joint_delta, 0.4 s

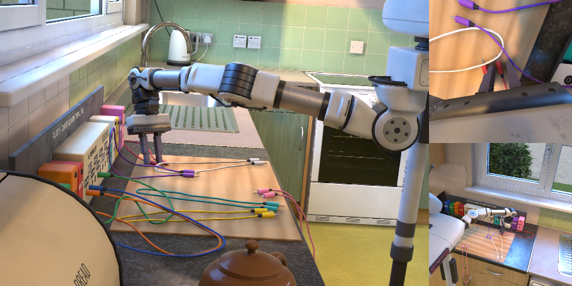R joints 5 102 111 51 70 103 -172, 796 -256 23, -18 32 -93, 87 50 0, 25. Torso joints 631. Base. Camera 705 1407 456, -4 -97 -22, -100 3 7

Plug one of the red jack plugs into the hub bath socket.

R501502511502492491501475 B500500500
